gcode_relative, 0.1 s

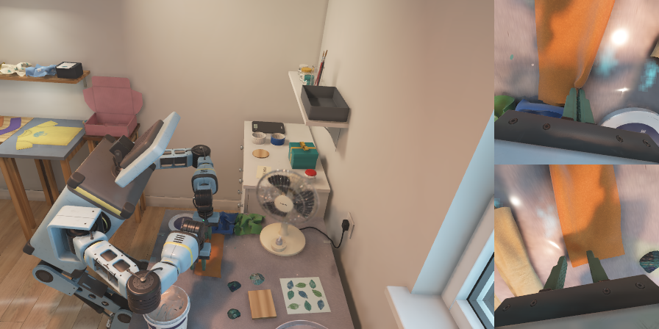R 464 -149 29, 6 7 -100, 100 -5 5, 38. L 480 46 15, 10 -8 -99, -99 8 -11, 3. Base. Camera 631 -1145 1129, 0 86 -52, 100 3 6

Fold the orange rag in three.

T1 G91 G1 X2.7 Y0.3 Z-1.9 A-0.5 B0.9 C0.2 S37.7
T2 G91 G1 X0.0 Y0.0 Z0.0 A0.0 B0.0 C0.0 S5.5
